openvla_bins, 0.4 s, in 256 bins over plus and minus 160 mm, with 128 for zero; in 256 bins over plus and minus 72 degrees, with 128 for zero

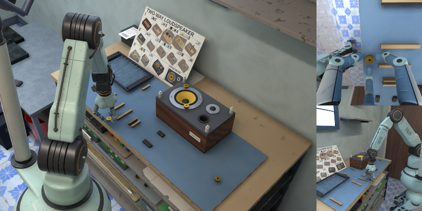R -226 52 1502, 0 72 69, 98 -15 16, 36, tips 0 -26 146, 22 13 146, -22 13 146. Base. Camera 1115, 0 -72 -70

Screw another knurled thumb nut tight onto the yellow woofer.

128 131 131 128 128 128 64 128 128 128 128 128 128 128 128 128 128 128 128
